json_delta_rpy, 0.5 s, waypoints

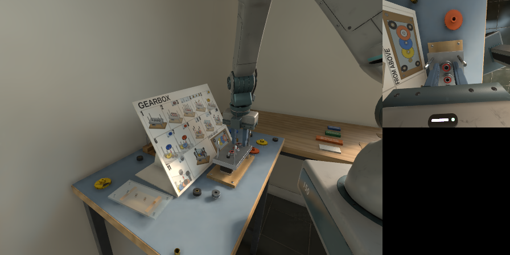R 324 -299 936, -6 -15 -99, -94 35 0, 29. Base. Camera 345 320 1231, 24 -90 -37, -97 -25 -1

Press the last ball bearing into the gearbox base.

{"arm": {"position": {"x": 0.9, "y": 2.2, "z": 7.0}, "rotation": {"roll": 7.4, "pitch": -2.9, "yaw": -0.2}}}
